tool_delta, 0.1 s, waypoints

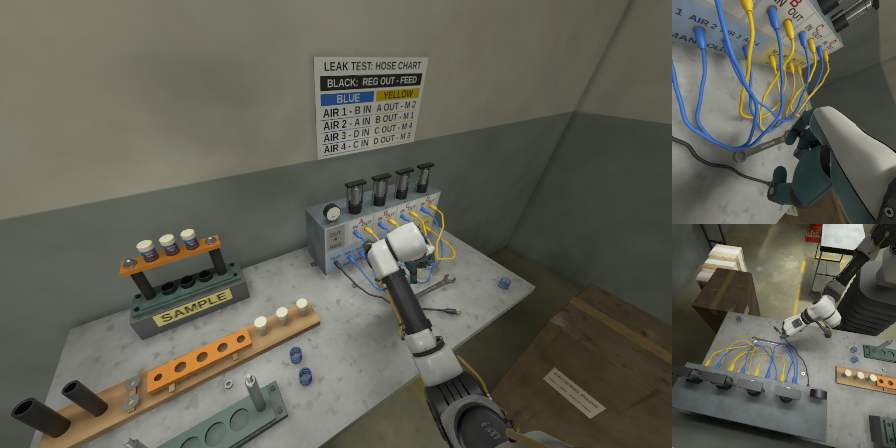R 237 524 511, 28 96 -8, 35 -2 94, 18, tips 17 23 107, 17 70 108, 6 43 74, -10 40 66, -21 39 60. Base. Head -22 33. Camera 1500, 0 56 83, 100 -1 0

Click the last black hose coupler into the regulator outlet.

R443498576491471475501t500500500i499500500m500500500r500500500l500500500 B500500500 E499504
